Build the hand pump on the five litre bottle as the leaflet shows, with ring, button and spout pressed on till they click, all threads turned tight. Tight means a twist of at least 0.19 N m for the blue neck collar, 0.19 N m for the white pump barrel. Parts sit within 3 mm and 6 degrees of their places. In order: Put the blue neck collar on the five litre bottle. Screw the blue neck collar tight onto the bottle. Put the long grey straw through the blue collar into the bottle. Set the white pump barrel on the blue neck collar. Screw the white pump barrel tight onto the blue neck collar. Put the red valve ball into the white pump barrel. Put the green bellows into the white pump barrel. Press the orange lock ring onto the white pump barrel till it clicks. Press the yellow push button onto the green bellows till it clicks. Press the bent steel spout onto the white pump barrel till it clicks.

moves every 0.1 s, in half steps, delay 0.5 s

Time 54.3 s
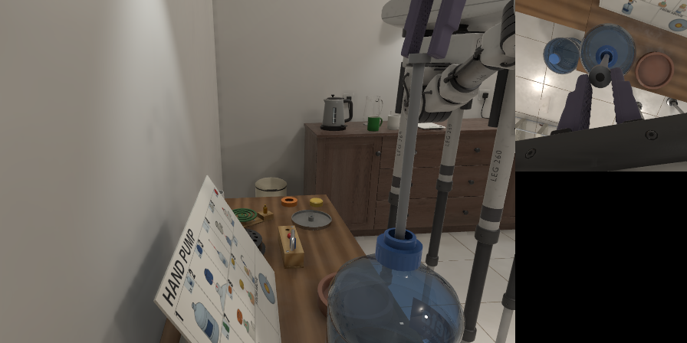C518 R545505349478596485447501585021e622489407

R500584500
R500584500
R502584501
R503580500
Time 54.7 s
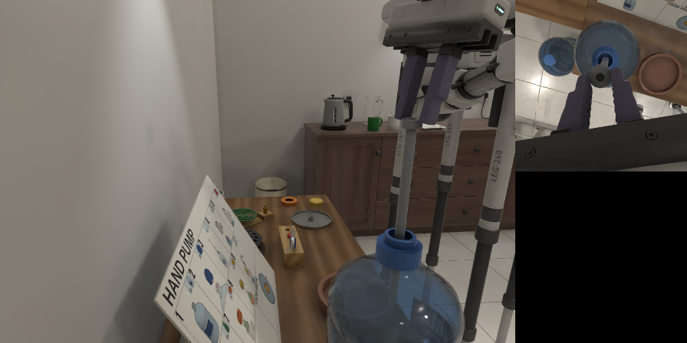C518 R545521349478596485448501585021e628496405

R500572500
R500556500
R500538500
R501518498
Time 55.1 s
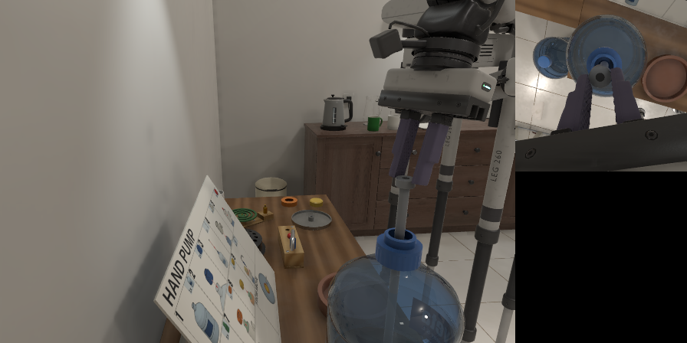C518 R545541349477596485448501585021e635507402

R500506500
R500500500
hold
R500500500500498500511
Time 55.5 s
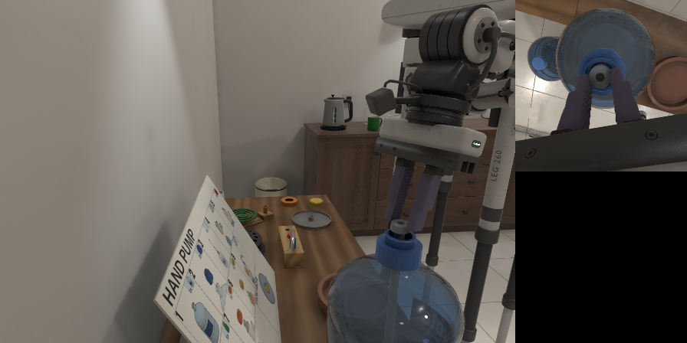C518 R545553349477596486448500585021e637512401

hold
hold
hold
hold
hold
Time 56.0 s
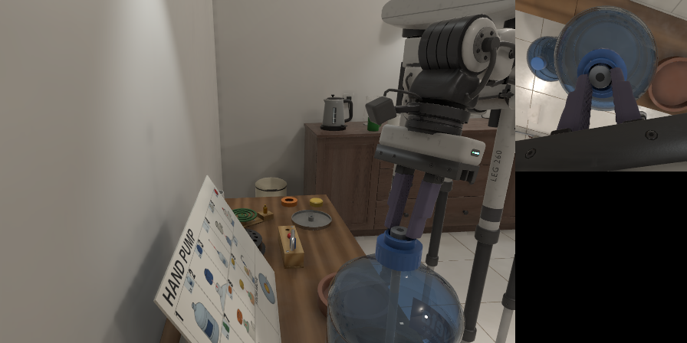C518 R545554349477596486447500585021e637513401

hold
hold
hold
hold
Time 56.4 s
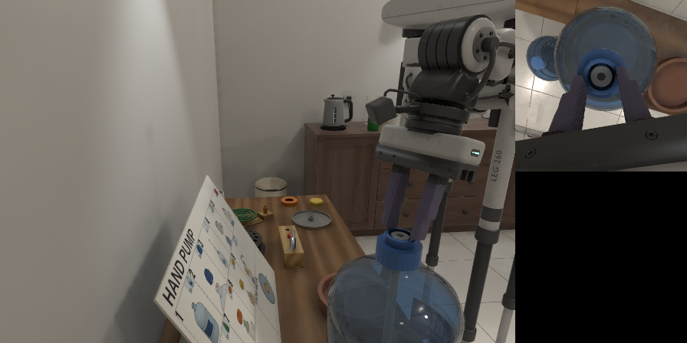C518 R545554349477596485447500585032e637513401

hold
hold
hold
hold
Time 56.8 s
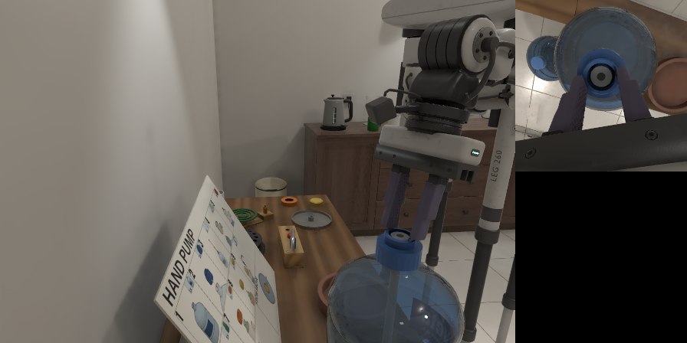C518 R545554349477596485447500585032e637513401

hold
hold
R499496502500502500500
R494478515500510500500
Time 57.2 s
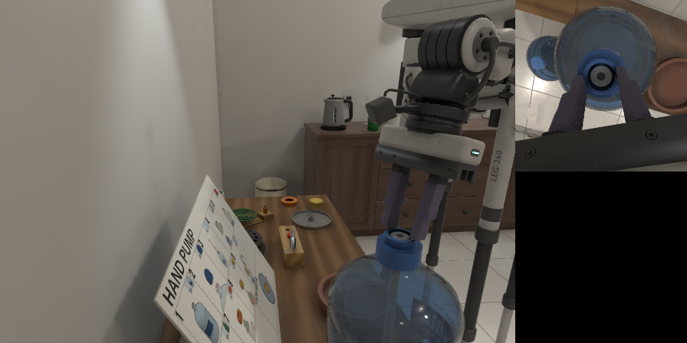C518 R545554349477596485447500585032e637513401

R487460530500520500500
R476466552501530498500
R466486569502536497503
R462504577501538496500
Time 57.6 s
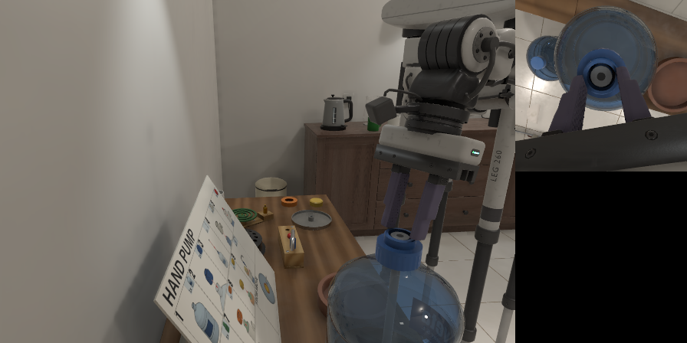C518 R545554349477596486447500585032e637513401

R464512578500540497505
R464514578501540498500
R463516580502540497506
R464520578501538496500
